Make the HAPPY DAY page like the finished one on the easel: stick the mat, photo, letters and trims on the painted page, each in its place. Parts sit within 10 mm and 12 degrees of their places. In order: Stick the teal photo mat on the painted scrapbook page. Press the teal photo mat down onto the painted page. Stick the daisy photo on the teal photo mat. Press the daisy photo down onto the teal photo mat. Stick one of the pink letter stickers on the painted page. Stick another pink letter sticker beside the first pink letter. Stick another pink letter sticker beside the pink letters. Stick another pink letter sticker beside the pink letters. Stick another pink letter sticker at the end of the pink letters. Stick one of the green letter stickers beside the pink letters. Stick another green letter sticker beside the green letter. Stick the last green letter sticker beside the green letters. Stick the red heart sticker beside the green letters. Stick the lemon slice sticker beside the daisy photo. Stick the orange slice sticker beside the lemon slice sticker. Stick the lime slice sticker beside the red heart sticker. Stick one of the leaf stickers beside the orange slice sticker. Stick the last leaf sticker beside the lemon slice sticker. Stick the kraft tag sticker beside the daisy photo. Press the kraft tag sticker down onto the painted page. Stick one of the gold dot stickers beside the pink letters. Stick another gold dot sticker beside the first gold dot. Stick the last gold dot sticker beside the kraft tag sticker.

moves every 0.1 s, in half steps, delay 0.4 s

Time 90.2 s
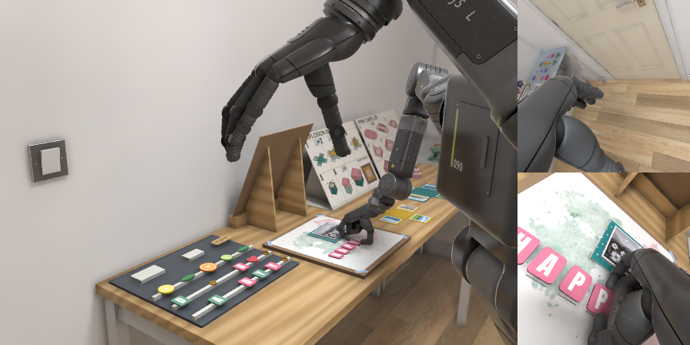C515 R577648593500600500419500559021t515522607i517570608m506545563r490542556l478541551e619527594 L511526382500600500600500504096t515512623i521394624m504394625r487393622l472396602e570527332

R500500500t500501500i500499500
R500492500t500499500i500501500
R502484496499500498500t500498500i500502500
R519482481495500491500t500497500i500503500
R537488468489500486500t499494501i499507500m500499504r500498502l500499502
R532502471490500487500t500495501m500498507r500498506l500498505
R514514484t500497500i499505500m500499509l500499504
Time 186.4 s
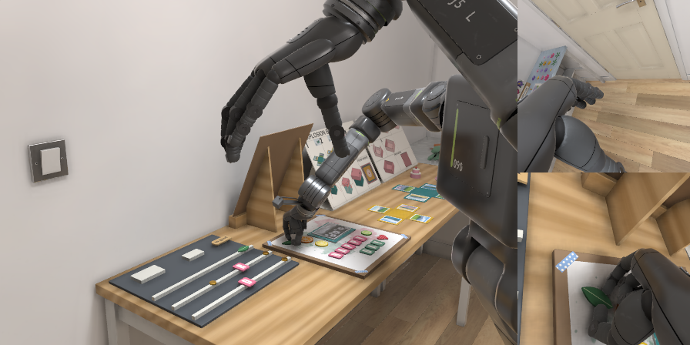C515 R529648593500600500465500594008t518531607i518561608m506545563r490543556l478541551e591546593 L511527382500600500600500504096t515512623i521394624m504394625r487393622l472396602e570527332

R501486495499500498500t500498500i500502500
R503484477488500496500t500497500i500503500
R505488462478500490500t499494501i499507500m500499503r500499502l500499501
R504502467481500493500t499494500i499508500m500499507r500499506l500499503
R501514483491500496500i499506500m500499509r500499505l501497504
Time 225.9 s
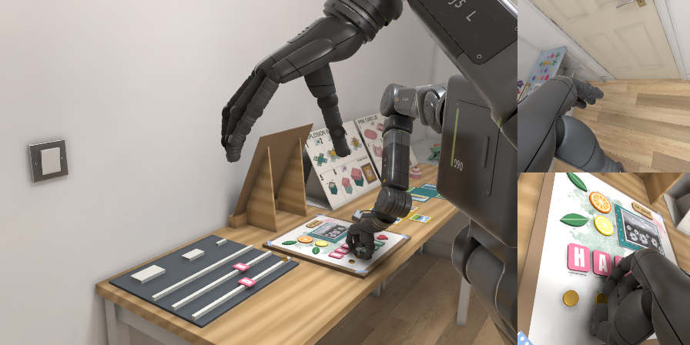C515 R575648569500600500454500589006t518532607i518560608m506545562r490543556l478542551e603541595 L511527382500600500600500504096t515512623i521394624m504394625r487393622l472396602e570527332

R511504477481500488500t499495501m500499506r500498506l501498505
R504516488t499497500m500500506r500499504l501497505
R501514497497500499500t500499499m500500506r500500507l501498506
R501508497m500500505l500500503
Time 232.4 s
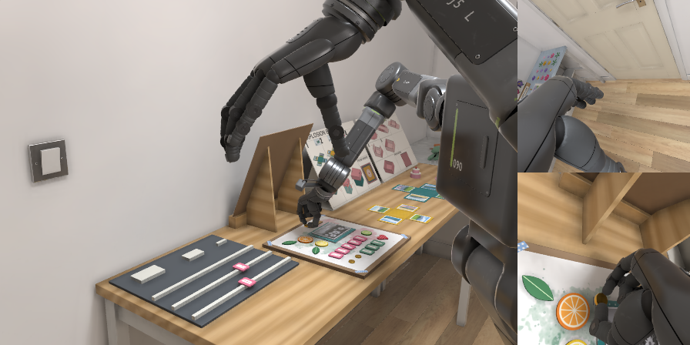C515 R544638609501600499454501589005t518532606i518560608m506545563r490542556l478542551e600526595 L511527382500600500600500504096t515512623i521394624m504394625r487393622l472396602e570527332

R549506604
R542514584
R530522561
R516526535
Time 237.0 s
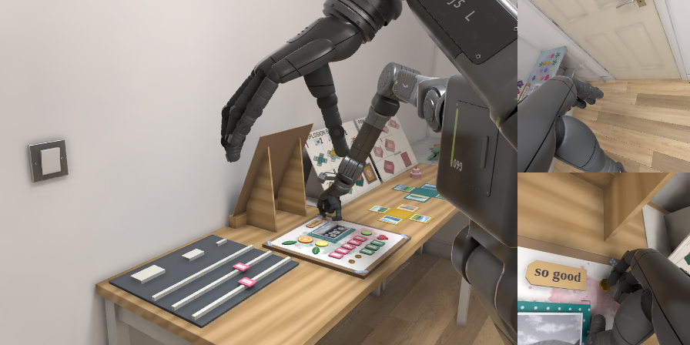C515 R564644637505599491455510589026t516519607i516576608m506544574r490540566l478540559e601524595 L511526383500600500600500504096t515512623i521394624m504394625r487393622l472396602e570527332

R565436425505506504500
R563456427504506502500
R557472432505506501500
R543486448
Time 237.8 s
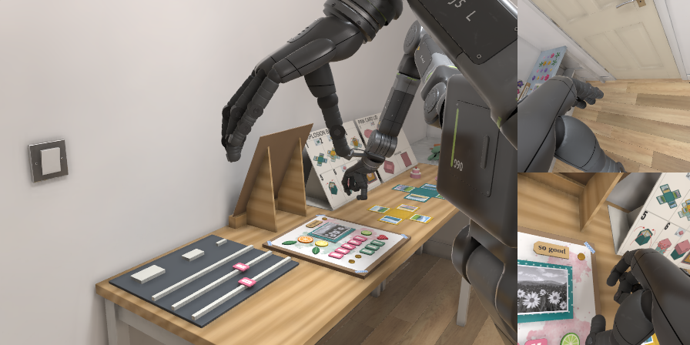C515 R582620616500600499461501592026t516519607i516575608m506544574r490540566l478540559e617498587 L511526382500600500600500504096t515512623i521394624m504394625r487393622l472396602e570527332

hold
hold
hold
hold
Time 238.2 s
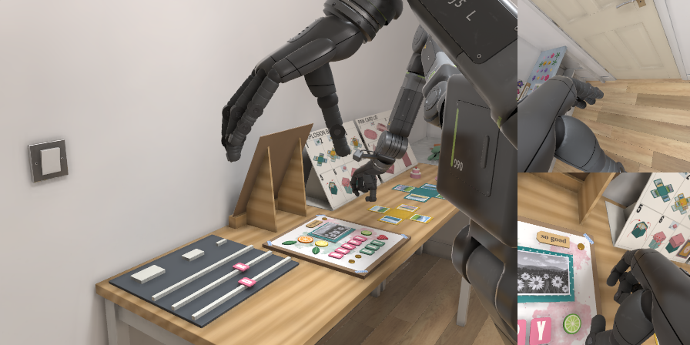C515 R585620613500600500462500592026t516519607i516575608m506544574r490540566l478540559e620498586 L511527382500600500600500504096t515512623i521394624m504394625r487393622l472396602e570527332

hold
hold
hold
hold
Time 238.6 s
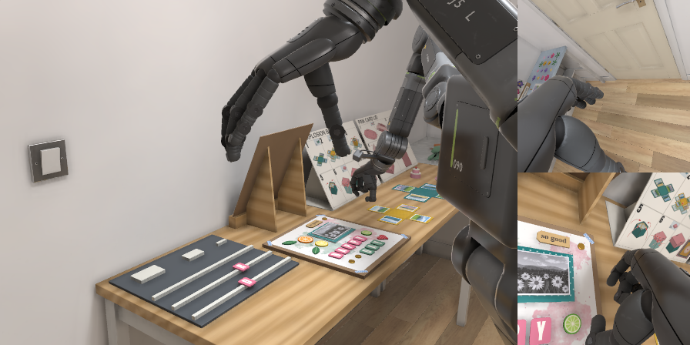C515 R585619613500600500462500592026t516519607i516575608m506544574r490540566l478540559e620498586 L511526382500600500600500504096t515512623i521394624m504394625r487393622l472396602e570527332

hold
hold
hold
hold
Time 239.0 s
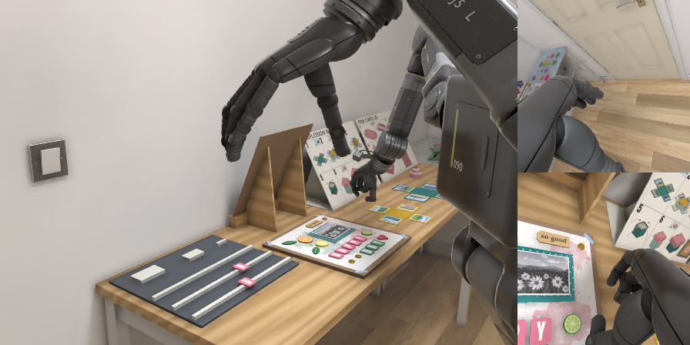C515 R585620613500600500462500592026t516519607i516575608m506544574r490540566l478540559e620498586 L511526382500600500600500504096t515512623i521394624m504394625r487393622l472396602e570527332

done
